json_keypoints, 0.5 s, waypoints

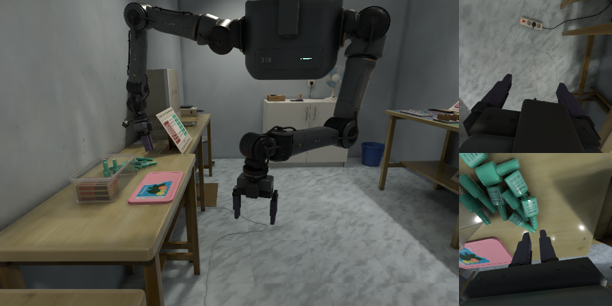R 44 -628 79, 2 21 -98, -96 -26 -7, 20. L 390 -38 14, 0 0 -100, 0 -100 0, 94. Base. Camera 1043 107 408, -91 -30 -29, -31 95 -1
{"right": {"points": [42.6, -653.2, 196.5, 63.7, -622.3, 80.7, 25.2, -632.8, 77.8]}, "left": {"points": [390.2, -37.9, 133.7, 390.3, -94.8, 13.7, 390.3, 19.2, 13.7]}, "base": [0.0, 0.0, 0.000]}

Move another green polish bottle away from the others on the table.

{"right": {"points": [53.0, -642.0, 149.4, 66.0, -613.8, 31.8, 27.3, -624.2, 31.8]}, "left": {"points": [390.4, -37.6, 133.8, 390.4, -94.7, 13.8, 390.4, 19.3, 13.8]}, "base": [0.0, -0.1, 0.000]}
